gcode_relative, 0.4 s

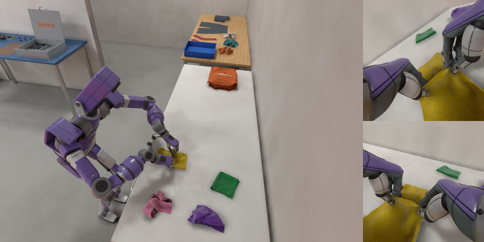R 540 84 831, -2 42 -91, 98 20 7, 0, tips 19 41 123, 23 56 126, 5 54 125, -13 48 122. L 531 175 824, 4 -8 -100, -100 -3 -4, 0, tips 16 -38 126, 22 -53 126, 4 -51 127, -13 -47 122. Base. Camera 897 -719 1956, -24 71 -66, 94 34 2

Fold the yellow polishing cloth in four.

T1 G91 G1 X1.4 Y1.3 Z15.0 A-2.9 B0.4 C1.3 S0.0
T2 G91 G1 X1.1 Y1.2 Z17.8 A-5.3 B-0.5 C-1.3 S0.0
